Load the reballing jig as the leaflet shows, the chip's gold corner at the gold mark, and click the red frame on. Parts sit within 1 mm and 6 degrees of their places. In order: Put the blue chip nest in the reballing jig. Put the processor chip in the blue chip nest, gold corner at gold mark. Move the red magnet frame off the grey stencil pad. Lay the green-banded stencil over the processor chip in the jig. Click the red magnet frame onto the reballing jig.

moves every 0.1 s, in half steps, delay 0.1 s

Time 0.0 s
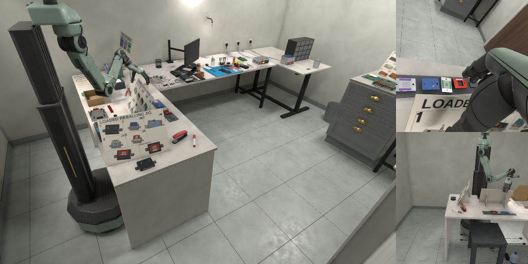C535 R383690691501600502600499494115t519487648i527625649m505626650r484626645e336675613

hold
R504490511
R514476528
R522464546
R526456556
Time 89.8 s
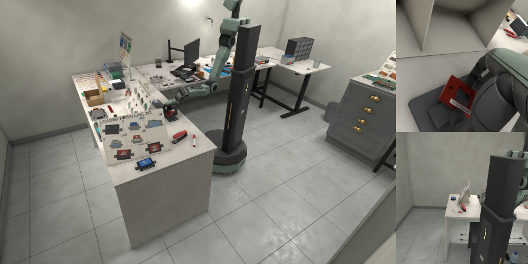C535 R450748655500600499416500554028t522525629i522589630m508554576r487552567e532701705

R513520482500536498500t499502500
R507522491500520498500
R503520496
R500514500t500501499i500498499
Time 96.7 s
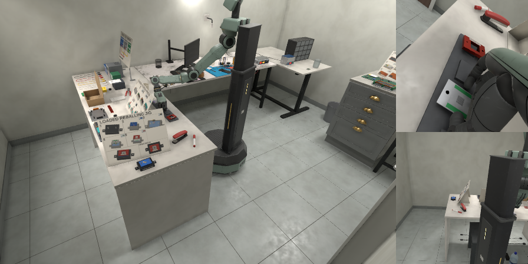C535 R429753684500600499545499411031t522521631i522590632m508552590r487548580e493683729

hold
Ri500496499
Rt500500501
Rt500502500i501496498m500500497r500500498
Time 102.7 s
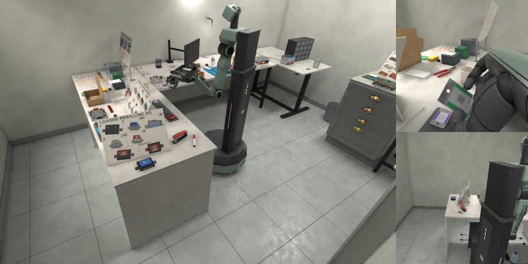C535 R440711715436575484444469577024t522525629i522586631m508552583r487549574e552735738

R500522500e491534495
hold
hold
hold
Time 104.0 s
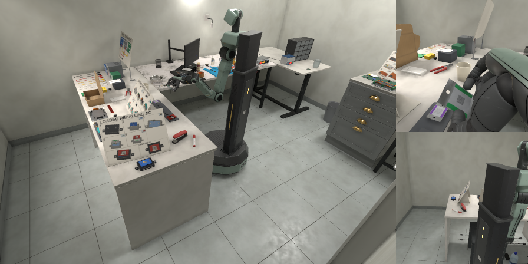C535 R444714716436576486447469579025t521525630i522585631m508552583r487549574e556739734

B474501479
R502500500 B471501475
Rt501503498i501496498 B467501474
B464501472
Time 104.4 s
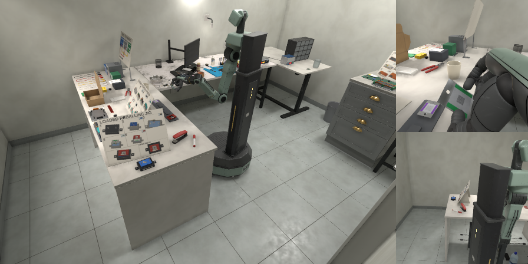C535 R453714717435576491453470583025t522525630i522585631m508552583r487549574e566739727

B461501469
B457501466
B454502463
B452502461
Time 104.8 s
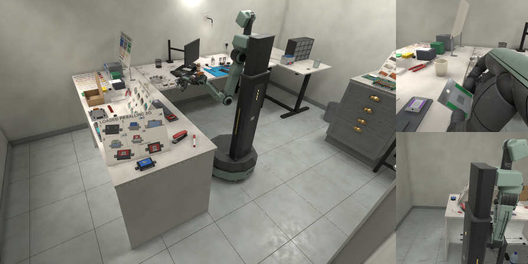C535 R466714718435576498462469587024t522525629i523586630m508552583r487549574e579739716

B450502461
R500500500 B447502459
B445502456
B443502454
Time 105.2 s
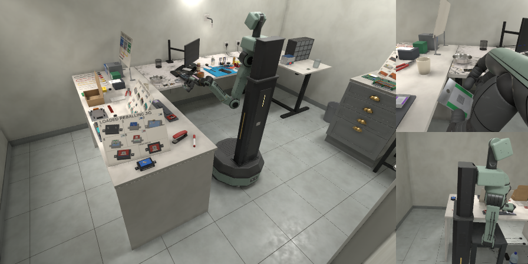C535 R482714717435576507474469592024t522525629i523586630m508552583r487549574e594739700

B441503452
B439503450
R500500500 B438503451
B437503450
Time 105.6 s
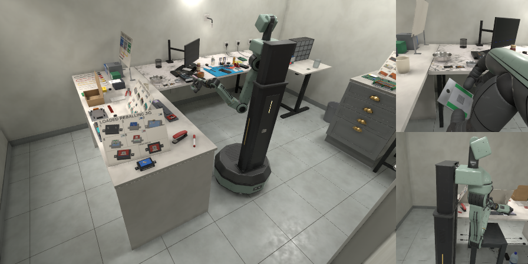C535 R500714714437576517488469595024t522525629i523586630m508552583r487549574e608739680

B435503449
B435503448
B435503448
B434503448
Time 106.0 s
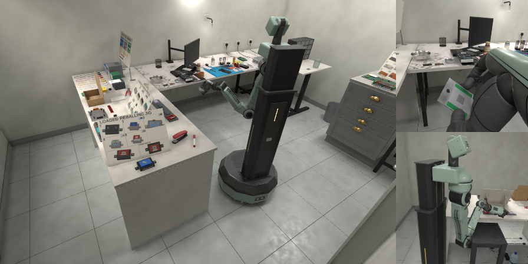C535 R519714707440575527504469595024t522525629i523586630m508552583r487549574e620739655

B434504447
B435504447
B435504450
B435503450
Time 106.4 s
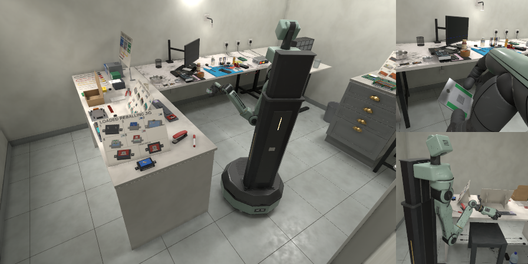C535 R537714697445575536520469593024t522525629i523586630m508552583r487549574e628739629

B436503450
B437503450
B439503451
B441503452
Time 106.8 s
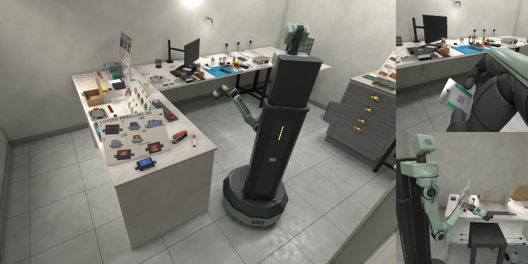C535 R552714684452575545534469589024t522525629i523586630m508552583r487549574e631739603

B442503454
B444503456
B446503458
B448503460
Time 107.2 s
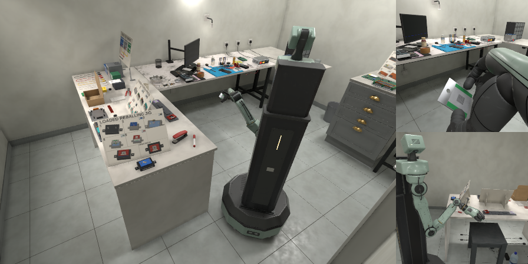C535 R564714671459575551547469583024t522525629i523586630m508552583r487549574e630739580

B451503462
B454502465
B457502468
B460502469
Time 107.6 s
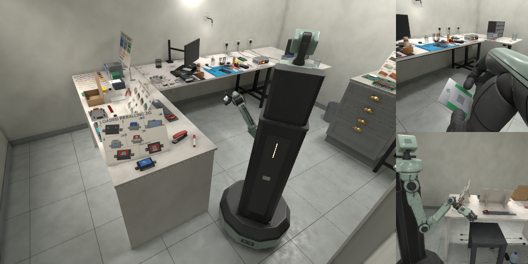C535 R572714660465575556556469577024t522525629i523586630m508552583r487549574e627739561

B463502473
B466501477
R498500500 B469501479
B473501481
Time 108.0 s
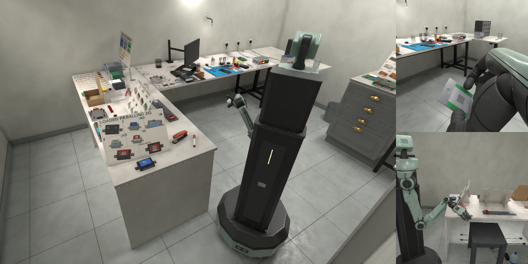C535 R577714650470575559563469571024t522526629i523586630m508552583r487549574e623739547

B477501484
B480501488
B484501490
B488500493
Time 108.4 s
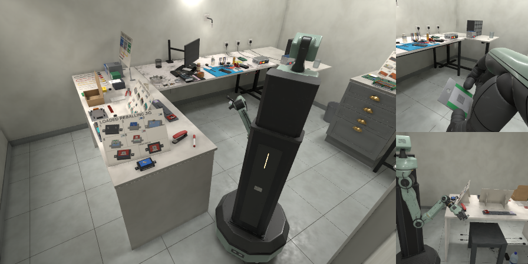C535 R579714644473575560566469568024t522526629i523586630m508552583r487549574e620739539

B492500495
B496500496
B499500498
B500500502
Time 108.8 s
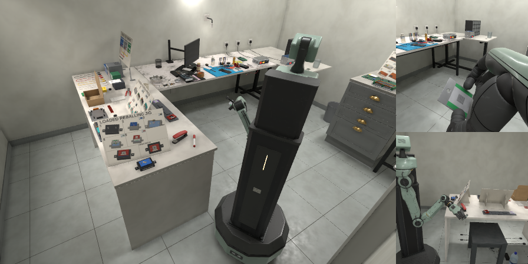C535 R579714643474576560567469568024t522526629i523586630m508552583r487549574e619739537

B500500508
B500500514
B500500521
R498500500 B500500526
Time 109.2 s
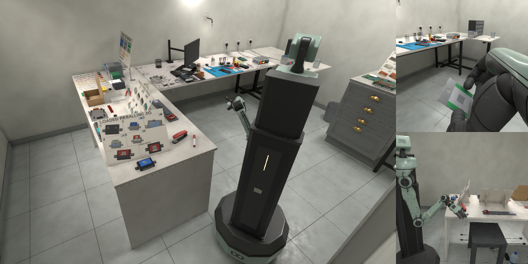C535 R571714640470576559563469571024t522526629i523586630m508552583r487549574e618739537

B500500531
B500500536
B500500542
B500500546
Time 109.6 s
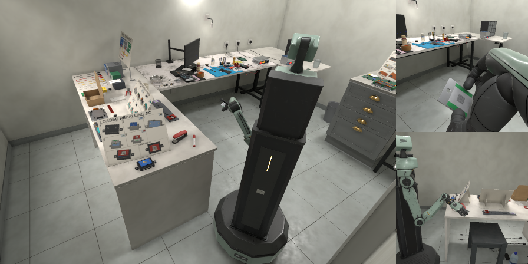C535 R558714634465576555556469577024t522526629i523586630m508552583r487549574e614739536

B500500549
B500500553
R498498500 B500500557
B499500560
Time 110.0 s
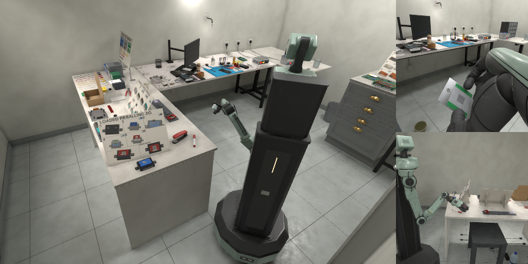C535 R538714623456576549542469585024t522526629i523586630m508552583r487549574e609739535

B499501562
R500500498 B500501564
B500501566
B499501567
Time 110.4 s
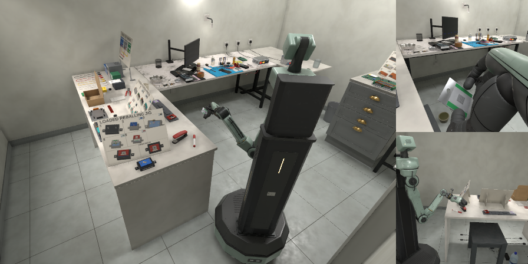C535 R516714604447576539524469592024t522526629i523586630m508552583r487549574e604739532

B499501568
B500501568
B500501567
B499501567
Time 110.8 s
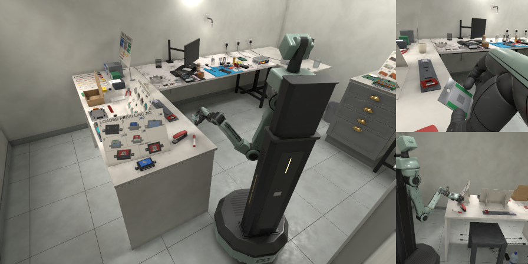C535 R498714580440576527504469595024t522526629i523585630m508552583r487549574e599739528

B499501566
B500501565
B500501563
B499501560
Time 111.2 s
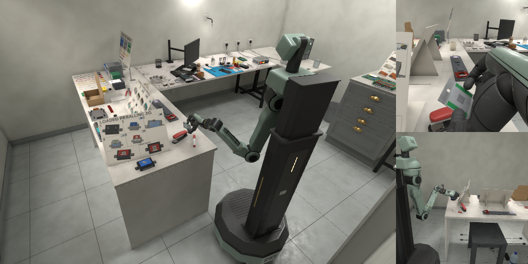C535 R486714553436576514485469594024t522526629i523585630m508552583r487549574e595739524

B499501557
B499501555
B499501551
B499501547
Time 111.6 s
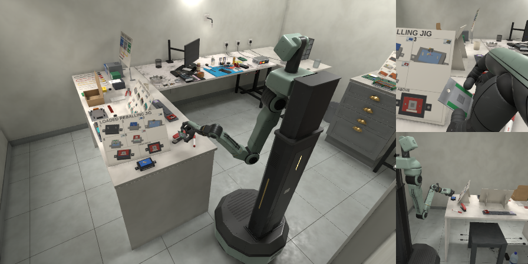C535 R480714529435576503469469590024t522526629i523585630m508552583r487549574e592739519

B500501542
R502500502 B500501538
B499501533
B499501528
